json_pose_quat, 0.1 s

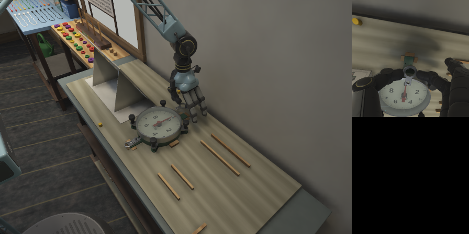R 767 -21 86, 0 -6 -100, 8 -100 6, 27, tips 0 -27 158, 30 94 176, 0 24 160, -30 95 176. Camera 268 -573 722, 46 56 -69, 78 -63 1
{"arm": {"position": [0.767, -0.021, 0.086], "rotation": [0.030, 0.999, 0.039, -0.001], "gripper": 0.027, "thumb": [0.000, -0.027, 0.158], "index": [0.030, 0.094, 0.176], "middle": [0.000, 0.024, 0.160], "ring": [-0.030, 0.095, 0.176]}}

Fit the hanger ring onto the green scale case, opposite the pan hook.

{"arm": {"position": [0.776, -0.016, 0.077], "rotation": [0.026, 0.999, 0.047, 0.005], "gripper": 0.013, "thumb": [0.000, -0.018, 0.154], "middle": [0.000, 0.010, 0.153], "ring": [-0.030, 0.094, 0.177]}}
